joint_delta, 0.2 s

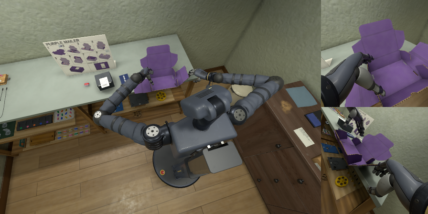R joints 111 72 -133 124 20 -12 67, 505 -201 868, 34 28 -90, 70 57 44, 44, tips 15 17 124, 20 76 125, 4 76 125, -12 77 121, -27 79 109. L joints 72 54 -72 111 63 -49 63, 570 116 915, 3 -49 -87, -99 12 -10, 96, tips 15 12 123, 21 -106 124, 4 -106 125, -13 -107 122, -28 -104 103. Torso joints 590. Base. Camera -113 254 1810, 42 -14 -90, -27 -96 2

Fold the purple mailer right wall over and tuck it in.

R500500500500500500500501t500500500i500500500m500500500l500501500 L461502515520407502637500t500500500i500500501m500499500r500500500l500498500 B500500500
